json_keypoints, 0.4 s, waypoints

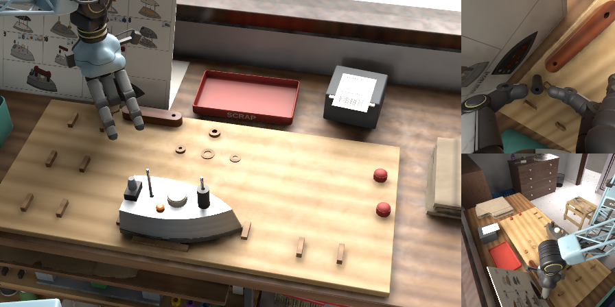R 821 -128 56, -2 -1 -100, -92 -40 2, 33, tips 0 -30 158, 30 124 157, 0 27 160, -30 124 157. Base. Camera -401 -324 1088, 71 -5 -71, -8 -100 -2
{"arm": {"points": [823.5, -127.1, 176.4, 845.9, -117.2, 56.0, 797.1, -138.4, 56.9], "thumb": [0.0, -29.5, 157.5], "index": [30.3, 124.2, 157.2], "middle": [0.0, 27.1, 160.1], "ring": [-30.3, 124.4, 156.9]}, "base": [0.0, 0.0, 0.000]}

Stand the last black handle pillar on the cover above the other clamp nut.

{"arm": {"points": [822.5, -126.3, 163.8, 845.1, -116.3, 43.4, 796.2, -137.6, 44.3], "thumb": [0.0, -29.7, 157.8], "index": [30.3, 123.5, 158.0], "middle": [0.0, 26.9, 160.0], "ring": [-30.3, 124.4, 157.1]}}
